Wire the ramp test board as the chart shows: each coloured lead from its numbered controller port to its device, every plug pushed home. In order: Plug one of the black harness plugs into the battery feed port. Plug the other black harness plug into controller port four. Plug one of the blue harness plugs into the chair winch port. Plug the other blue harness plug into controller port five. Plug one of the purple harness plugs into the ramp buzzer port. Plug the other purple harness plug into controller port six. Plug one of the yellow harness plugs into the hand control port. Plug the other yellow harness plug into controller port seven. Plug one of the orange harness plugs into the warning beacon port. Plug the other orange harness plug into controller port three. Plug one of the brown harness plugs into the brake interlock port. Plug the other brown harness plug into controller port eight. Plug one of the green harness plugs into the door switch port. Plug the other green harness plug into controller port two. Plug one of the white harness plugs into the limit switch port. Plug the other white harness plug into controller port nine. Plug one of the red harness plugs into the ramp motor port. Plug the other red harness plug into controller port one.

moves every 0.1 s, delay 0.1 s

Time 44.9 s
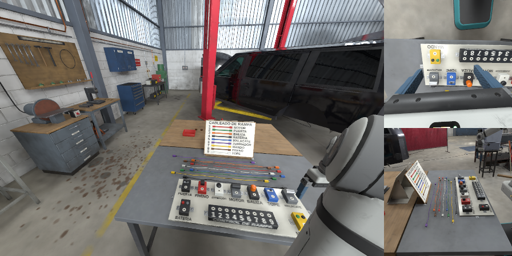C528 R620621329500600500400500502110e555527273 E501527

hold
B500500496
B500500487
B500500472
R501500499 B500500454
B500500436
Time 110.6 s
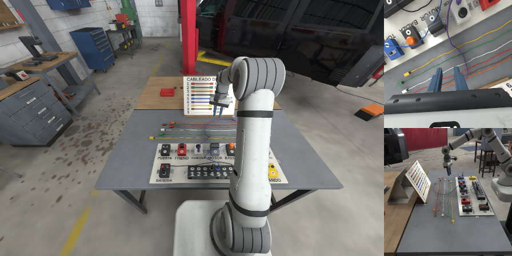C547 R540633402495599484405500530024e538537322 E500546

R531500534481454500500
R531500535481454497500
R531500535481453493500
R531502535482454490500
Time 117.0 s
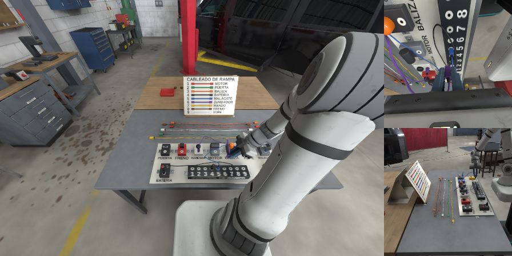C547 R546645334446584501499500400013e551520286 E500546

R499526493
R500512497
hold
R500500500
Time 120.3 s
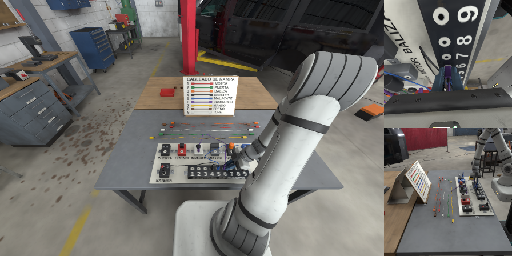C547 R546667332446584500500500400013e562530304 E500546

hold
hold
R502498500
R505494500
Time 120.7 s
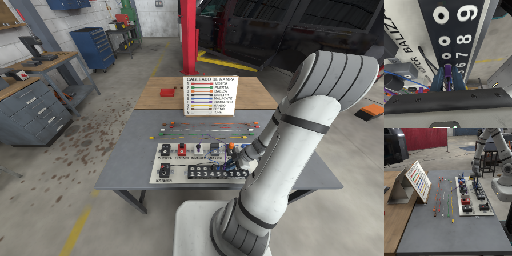C547 R546666332445584500500500400018e562530304 E500546

R509486500
R513478500
R511467502500500500506
R505457504
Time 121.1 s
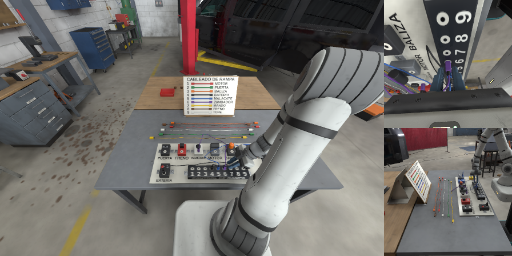C547 R550658332445584500499500400018e559525296 E500546

R493449508500500499500
R481446511500502497500
R467454518499505492500
R454470524499509486500
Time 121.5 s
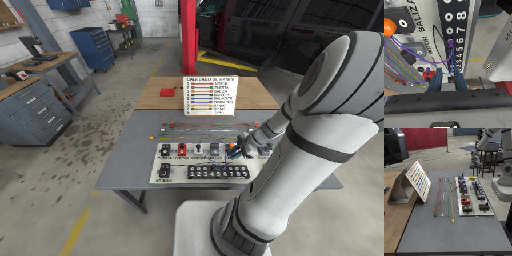C547 R546639336448586502497500400024e549519283 E500546

R446485529498513482500
R445494530498516481500
R447498528497518481500
R452499525496522483500
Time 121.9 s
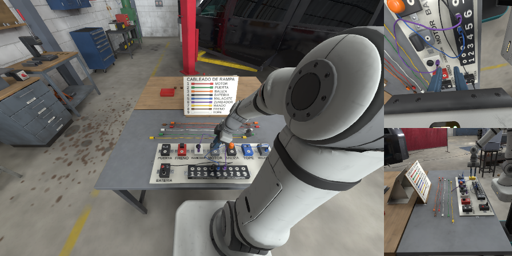C547 R525633347472596505479499402024e537517273 E500546

R456499524495527485500
R459500522494532487500
R460500521493536488500
R459500521491538489500
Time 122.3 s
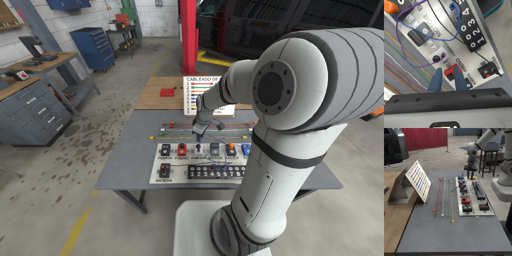C547 R505633357498600501437500422024e529519284 E500546

R459500520489539490500
R460500521488539492500
R460500521487539493500
R460500520486539496500
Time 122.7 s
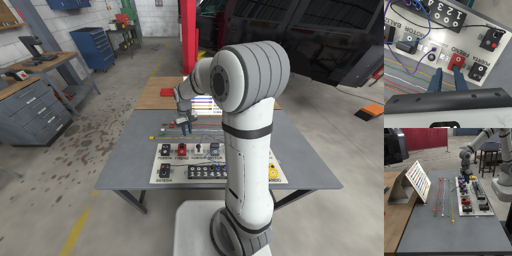C547 R491632364506599486408500460024e520524298 E500546

R459500520485539498500
R459500521485538500500
R459500521485538502500
R460500521486539504500
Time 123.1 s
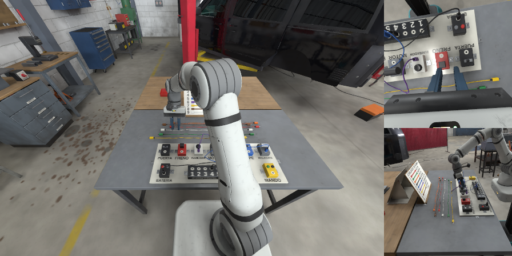C547 R474632373496593464401500513024e512536316 E500546

R460500522486539506500
R460501522487539508500
R460504522488538510500
R461513520490537511500
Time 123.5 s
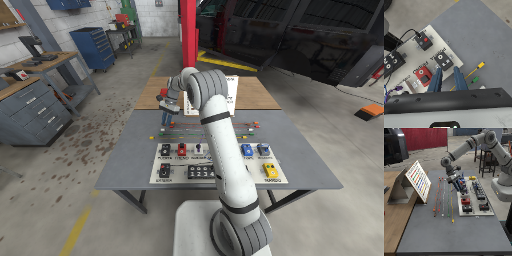C547 R458633382466583456422501562024e509546327 E500546

R463525519491536513500
R464541517493534514500
R465551516494533514500
R467555514496531514500
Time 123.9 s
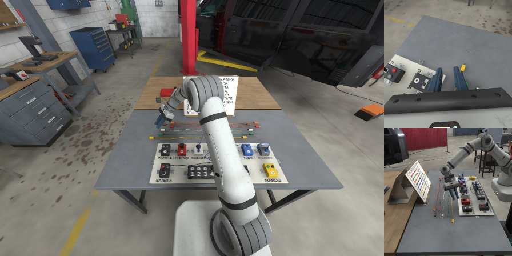C547 R442645390435570471460500591024e509552333 E500546

R469553513497529514500
R477542510499523511500
R486529507500516507500
R494514504501509504500
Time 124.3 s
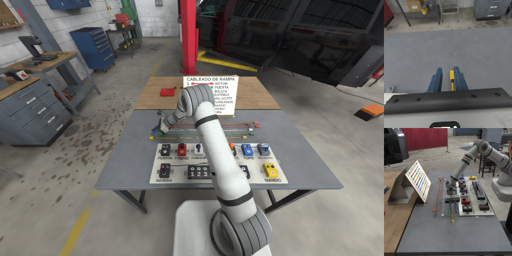C547 R431664394417556494494501600024e504562339 E500546

R499506502
hold
hold
R500503499
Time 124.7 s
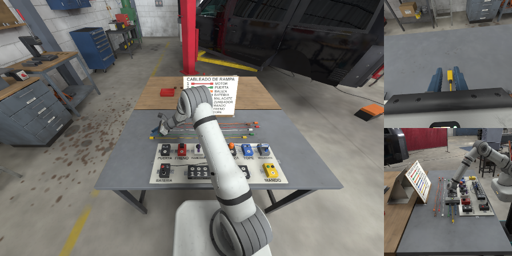C547 R430666395416554499499501600024e503564340 E500546

R498507500
R496513500
R495517501500501500500
R495519501
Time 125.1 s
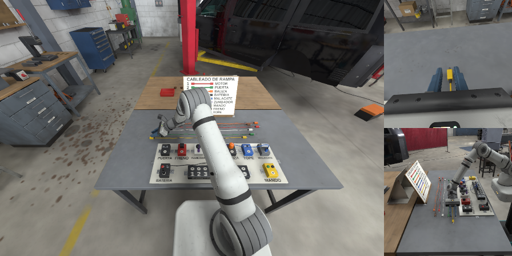C547 R429670395416554499499500600024e502566341 E500546

R496519501
R497515501
R498510501
R499504500
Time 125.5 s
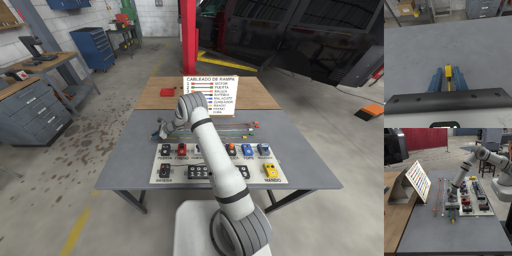C547 R427677396416554500500501600024e500572343 E500546

hold
hold
R500500500500500500476
R500500500
hold
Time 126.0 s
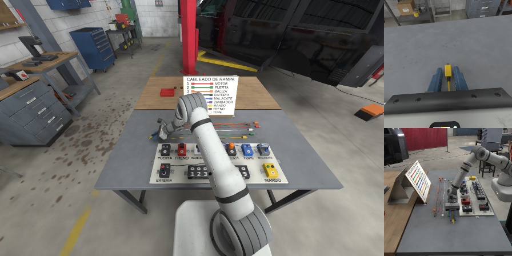C547 R427678396416554500500501600024e500573344 E500546

hold
hold
hold
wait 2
R502494500
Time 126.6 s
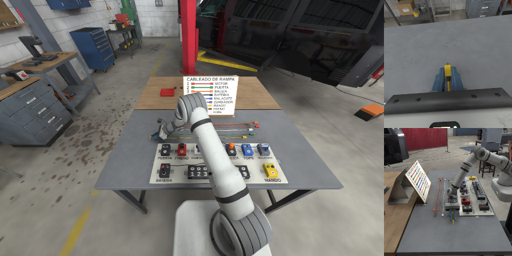C547 R427678396416554500500501600013e500573344 E500546

R504486500500499499500
R512472498501493496500
R520460497501486493500
R529448495502478489500
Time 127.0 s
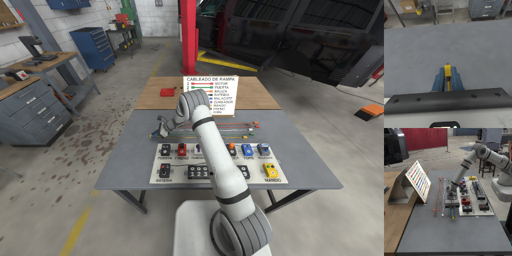C547 R430670395418557495494500600013e502569342 E500546

R536442493503471485500
R541439492505468483500
R544440491507467483500
R548448488509467484500
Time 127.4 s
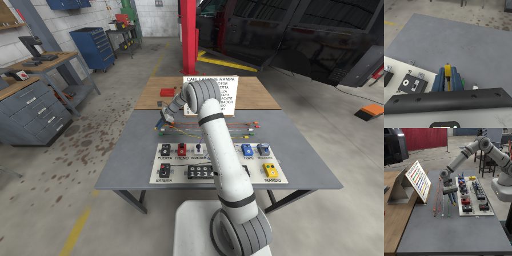C547 R444647392438572470456499590013e508557336 E500546

R553459484510467485500
R560475479511468487500
R565488474512469489500
R569496471513470491500
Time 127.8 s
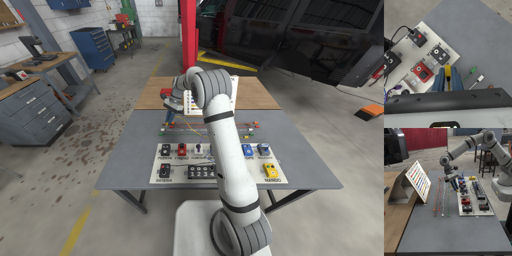C547 R467633385469587462422499562013e512546328 E500546

R571499470513470492500
R572500470514470493500
R571500470515470495500
R571500470515470497500
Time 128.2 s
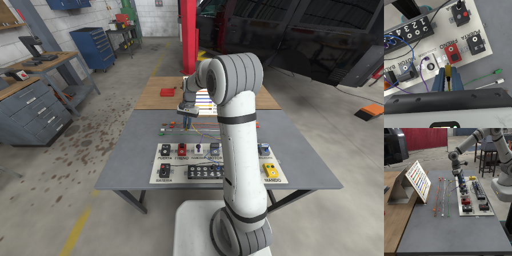C547 R495633373492596472403499525013e521533314 E500546

R571500470515470498500
R571500470515470500500
R571500470516470501500
R571500470515470503500
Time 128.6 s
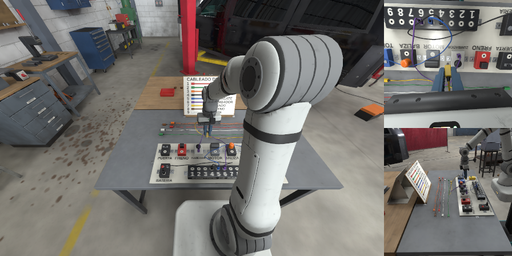C547 R527633360500600495402499479013e534520287 E500546

R569500471514471504500
R565501473513472505500
R561501474512474506500
R559501476510476507500
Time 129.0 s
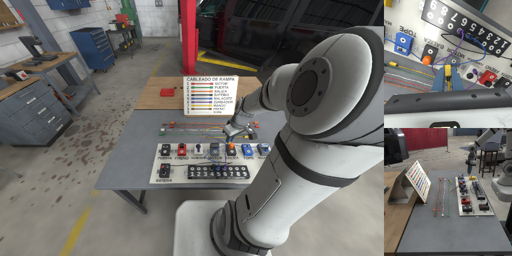C547 R551633350492599511416499446013e538517274 E500546

R558501477509476508500
R558501477509476509500
R562501476509474510500
R566501474508472512500
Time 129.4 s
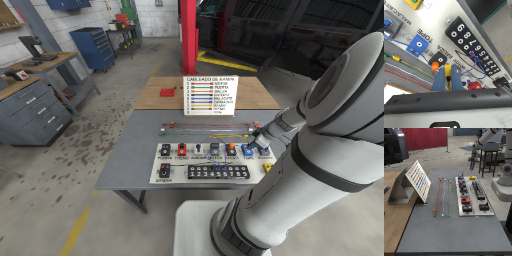C547 R574633340475595519438499422013e544517272 E500546

R569502473507471513500
R566506474505473513500
R554517477503479511500
R541531483502485508500
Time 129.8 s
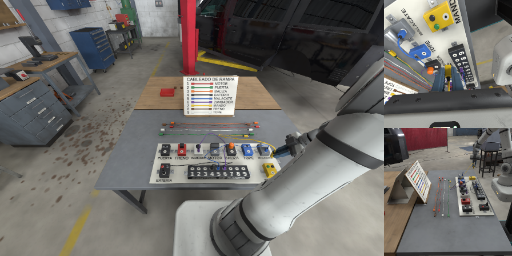C547 R601634329452587514472500404013e566523281 E500546

R526544489501492504500
R516549493
R509540496500499500500
R506526498
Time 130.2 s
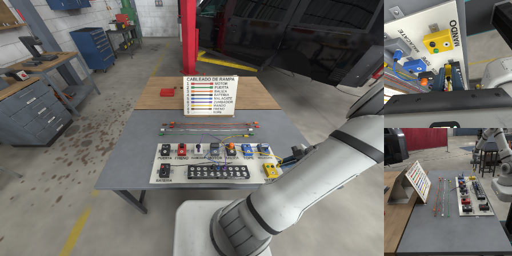C547 R611652325446584510482500402013e585533288 E500546

R503512499
hold
hold
R500500500
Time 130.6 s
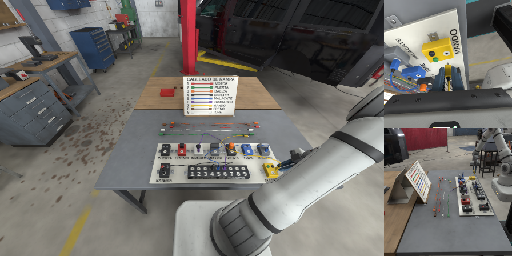C547 R612656324446584510482500402013e590537290 E500546

R500502500
R500508500
R500514501
R500518501
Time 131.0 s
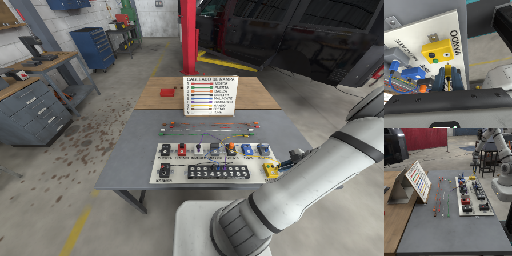C547 R612659325446584510482500402013e591537290 E500546

R500519500
R500516500
R500512500
R500511500
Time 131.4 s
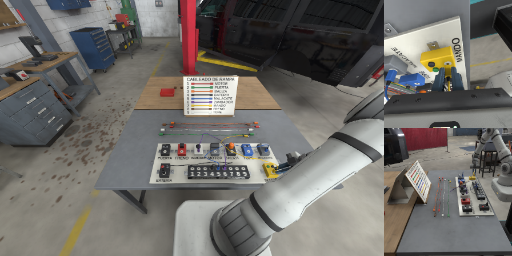C547 R612665325446584510482500402013e594541292 E500546

R500511500
R500509500
R499507500
hold
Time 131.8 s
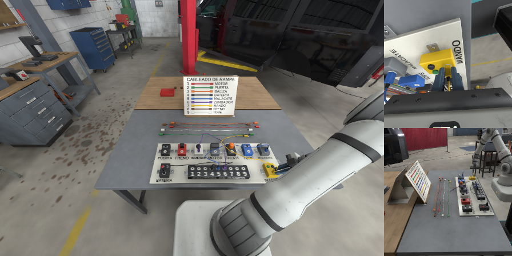C547 R612667325445583510482500402013e597543293 E500546

hold
R500503500
R500499500
hold
hold
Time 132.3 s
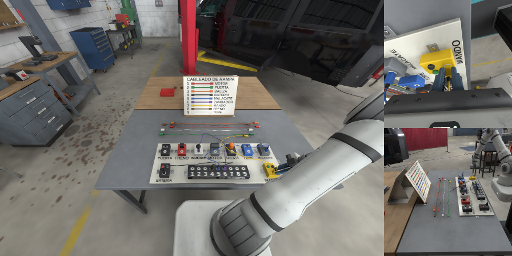C547 R612666325446584510482500402013e596542292 E500546

hold
hold
R500499500500500500510
R500499500500500500505
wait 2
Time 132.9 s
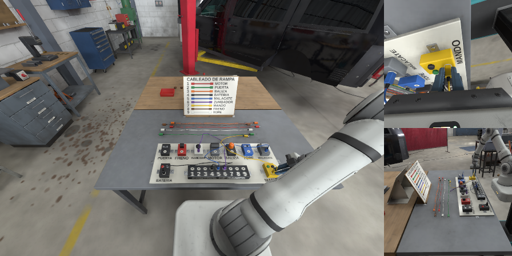C547 R612666325446584510482500402013e595542292 E500546

R501499500
R503495500
R506490499
R511481498
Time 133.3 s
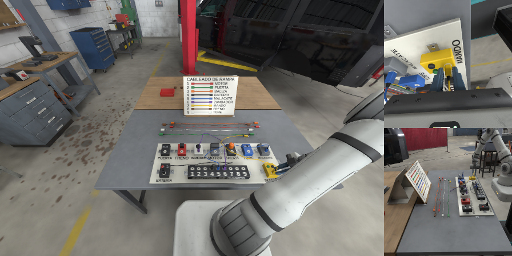C547 R612665325446584510482500402018e595542292 E500546

R514472499500500500506
R511460503
R505452510500500499500
R497447520499500495500
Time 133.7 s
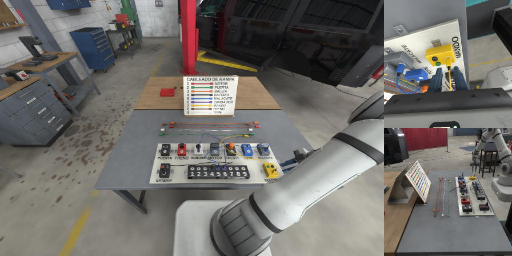C547 R617655325446584510482500402024e591538289 E500546

R490449531498500490500
R483463545496501478500
R479479556494501467500
R476491563492501459500
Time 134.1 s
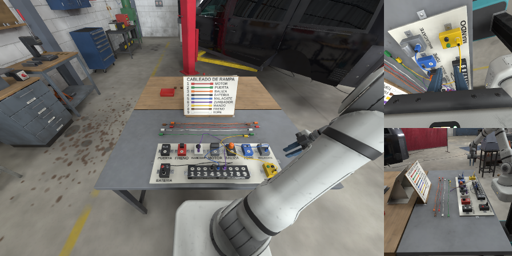C547 R614635337461592507481500402024e575528288 E500546

R475496566492501457500
R476499566492500456500
R476499566493500457500
R478507563494500459500
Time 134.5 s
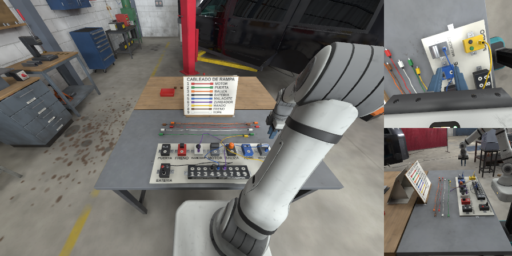C547 R604633363518598494480498402024e556525297 E500546

R481518557494501463500
R487535547495501470500
R493550538496501476500
R497558529497500481500
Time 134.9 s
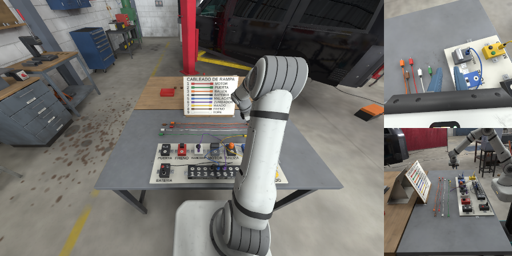C547 R596642388567573485479499402024e546543328 E500546

R499560525497500484500
R499550520498500488500
R500536513498501491500
R501518506
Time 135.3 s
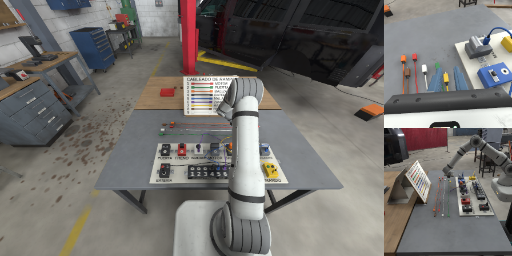C547 R594662397579558483479500402024e543560343 E500546

R501507501500500498500
hold
hold
R502503499
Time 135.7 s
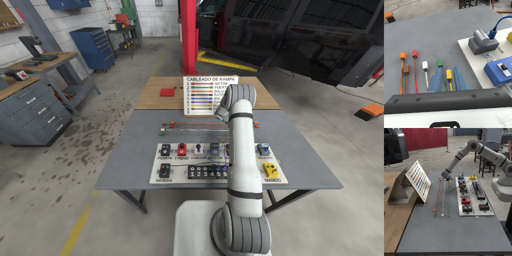C547 R595667399582554482478500402024e542566347 E500546

R503507499500499500500
R505513499500497500500
R506517499500496500500
R506520498499496501500
